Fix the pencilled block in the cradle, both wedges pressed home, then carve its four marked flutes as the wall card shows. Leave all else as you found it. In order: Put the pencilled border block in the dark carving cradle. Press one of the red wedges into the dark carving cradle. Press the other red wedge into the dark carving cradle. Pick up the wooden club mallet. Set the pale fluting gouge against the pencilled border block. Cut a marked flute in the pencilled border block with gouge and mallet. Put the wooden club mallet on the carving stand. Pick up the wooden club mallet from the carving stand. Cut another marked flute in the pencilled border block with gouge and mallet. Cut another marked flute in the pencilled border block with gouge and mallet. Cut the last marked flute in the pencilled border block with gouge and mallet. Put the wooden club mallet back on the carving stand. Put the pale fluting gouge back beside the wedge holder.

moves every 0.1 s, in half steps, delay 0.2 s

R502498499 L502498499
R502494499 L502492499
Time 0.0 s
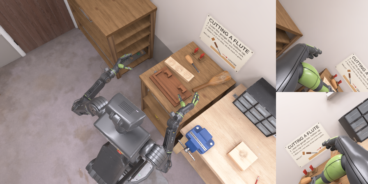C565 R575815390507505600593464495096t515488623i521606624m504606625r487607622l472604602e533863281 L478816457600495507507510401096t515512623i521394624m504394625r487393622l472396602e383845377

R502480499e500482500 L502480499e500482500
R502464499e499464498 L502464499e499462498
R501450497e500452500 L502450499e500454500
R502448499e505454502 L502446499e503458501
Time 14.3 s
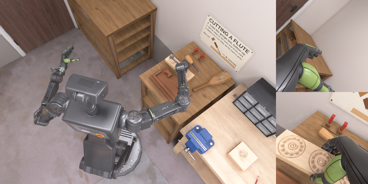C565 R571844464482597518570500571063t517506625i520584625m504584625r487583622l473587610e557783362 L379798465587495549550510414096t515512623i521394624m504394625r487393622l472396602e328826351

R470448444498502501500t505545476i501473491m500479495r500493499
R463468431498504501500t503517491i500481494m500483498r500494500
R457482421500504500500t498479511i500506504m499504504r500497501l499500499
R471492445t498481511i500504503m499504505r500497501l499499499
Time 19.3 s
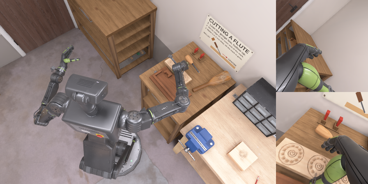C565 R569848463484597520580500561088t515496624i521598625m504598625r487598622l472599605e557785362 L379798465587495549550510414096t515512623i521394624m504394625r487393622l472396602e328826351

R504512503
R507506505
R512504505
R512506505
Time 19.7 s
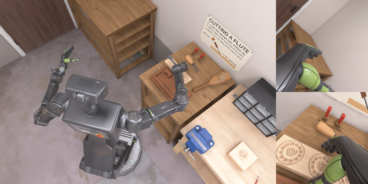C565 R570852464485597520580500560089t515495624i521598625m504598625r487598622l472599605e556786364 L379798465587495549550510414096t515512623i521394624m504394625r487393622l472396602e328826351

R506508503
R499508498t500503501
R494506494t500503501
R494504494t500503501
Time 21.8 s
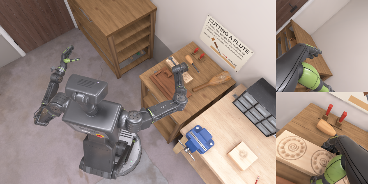C565 R571856465485597520580500560074t515501624i521590625m504591625r487591622l472592608e555788365 L379798465587495549550510414096t515512623i521394624m504394625r487393622l472396602e328826351

Ri500495500m500495500r500495500l500501500
Ri500495500m500495500r500495500
Ri500495500m500495500r500495500
Ri501500500m500495500r500495500
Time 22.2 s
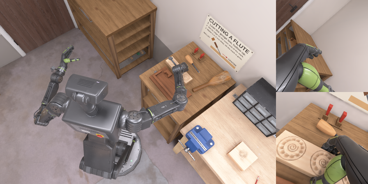C565 R571856465485597520580500560069t515500624i521584625m504584625r487584622l473588610e555788365 L379798465587495549550510414096t515512623i521394624m504394625r487393622l472396602e328826351

Rt501514501i500496500m500498500r500496500
Rt502537497i499484498m500494499l500499500
Rt504556488i499474495m500488497r501494499
Rt504559483i499470493m501485496r501492499l500499500
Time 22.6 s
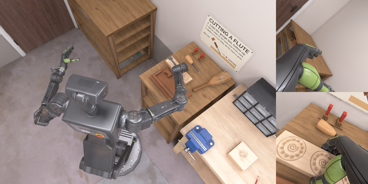C565 R571856465485597520580500560066t515501624i521582625m504582625r487581622l473589609e555788365 L379798465587495549550510414096t515512623i521394624m504394625r487393622l472396602e328826351

Rt504559482i499468492m501483495
Rm501483496
Rr500491499
Rt502558482i500468492
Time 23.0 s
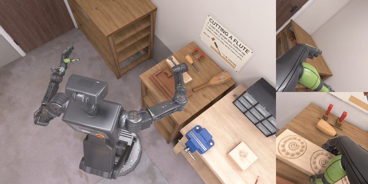C565 R571856465485597520580500560063t517504625i520582625m504582625r487581622l473586610e555788365 L379798465587495549550510414096t515512623i521394624m504394625r487393622l472396602e328826351

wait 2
R499494498
R499488498t500558482r501491499l499503499
R498474496
R497460495
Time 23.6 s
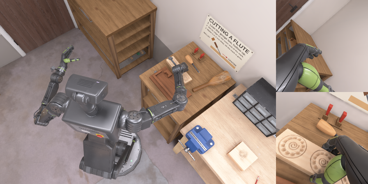C565 R571856465485597520580500560063t517504625i520582625m504582625r487581622l473586610e555788365 L379798465587495549550510414096t515512623i521394624m504394625r487393622l472396602e328826351

R496446493
R494434489
R489432483501498502500
R485440472
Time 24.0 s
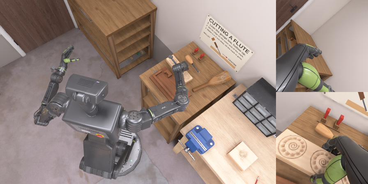C565 R571849464485597520580500560063t516504625i520582625m504582625r487581622l473586610e556785363 L379798465587495549550510414096t515512623i521394624m504394625r487393622l472396602e328826351

R474456455500498500500e522476456
R464472442500496500500e523476446
R458482430500494500500t500558482
R454490423
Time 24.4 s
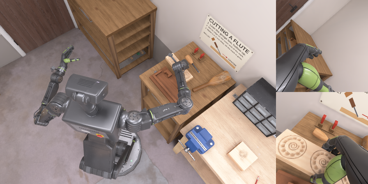C565 R567837458484597521579500561063t516504625i520582625m504582625r487581622l473586610e561780356 L379798465587495549550510414096t515512623i521394624m504394625r487393622l472396602e328826351

R453494421498496501500
R454496423498494501500
R457504428
R460510435499496498500
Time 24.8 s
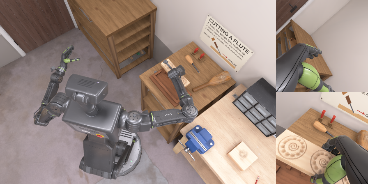C565 R558835443484597520578500563063t515504624i521582625m504582625r487581622l473587610e565777342 L379798465587495549550510414096t515512623i521394624m504394625r487393622l472396602e328826351

R467518447500496500500
R475520459
R485518472498498501500
R491510482
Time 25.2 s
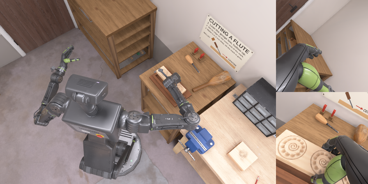C565 R550837429484597520576499566063t515504624i521582625m504582625r487581622l473587610e566776332 L379798465587495549550510414096t515512623i521394624m504394625r487393622l472396602e328826351

R495502491
hold
R497496499
hold
